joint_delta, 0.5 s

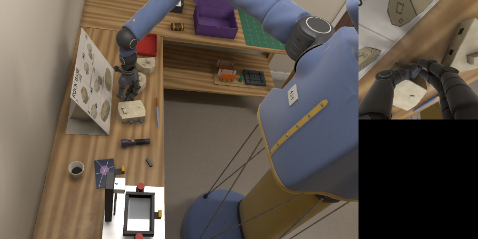R joints 88 58 -120 101 -61 -5 -93, 656 -463 40, -5 0 -100, -71 -70 4, 2, tips 0 -13 177, 15 9 177, -15 13 178. Torso joints 850. Base. Camera 722 578 1290, -20 -58 -79, -98 9 18

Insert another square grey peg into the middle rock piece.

R500500500500500500500509t500495500i500505500m500505500 B500500500
